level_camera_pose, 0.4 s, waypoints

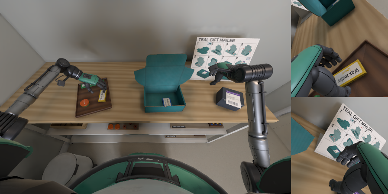R 358 362 392, 6 97 25, 25 -26 93, 45, tips 15 17 124, 21 77 126, 5 77 125, -13 77 121, -28 79 109. L -315 492 413, 2 100 -1, -99 2 -11, 61, tips 15 -9 125, 20 -85 125, 4 -85 125, -13 -85 122, -27 -87 109. Base. Head 2 50. Camera 560, 0 80 60, 100 0 0
R590591348506597525525474593045t500500500i500500500m500500500r500500500l500500500 L421623353502600499401502489061t500500500i500500500m500500500r500500500l500500500 B500500500 E500500

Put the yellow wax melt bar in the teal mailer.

R590591348506597525525474593044i500500499 L421628353501600499401501488061i500501500
